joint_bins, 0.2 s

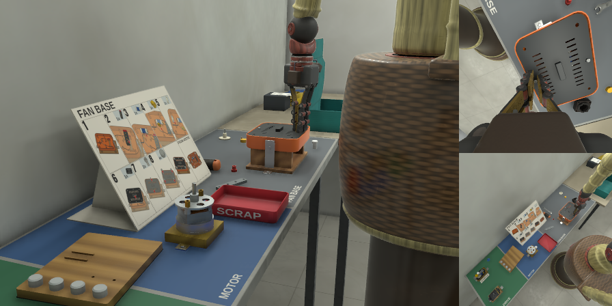R joints 36 26 44 95 1 16 -116, 418 -275 121, 0 0 -100, 98 -18 0, 8. Torso joints 413. Base. Camera -88 995 414, 49 -83 -27, -86 -51 0

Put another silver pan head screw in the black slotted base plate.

128 128 128 128 127 129 184 1 128 128 128 128
